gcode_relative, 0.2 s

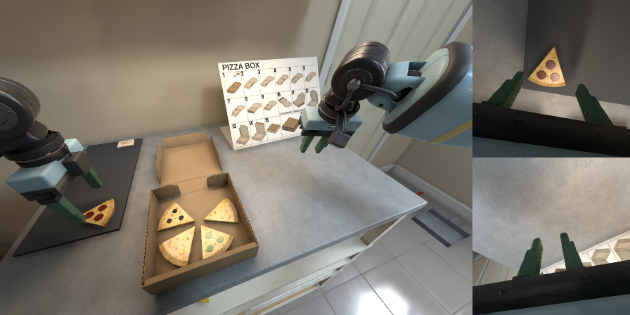R 593 -182 104, 31 1 -95, -1 100 1, 30. L 428 343 66, 0 -1 -100, 95 31 0, 83. Base. Head 3 39. Camera 224 4 361, 78 4 -63, 5 -100 0

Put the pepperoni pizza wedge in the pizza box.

T2 G91 G1 X0.0 Y1.4 Z-2.9 A0.1 B0.0 C0.7 S83.0
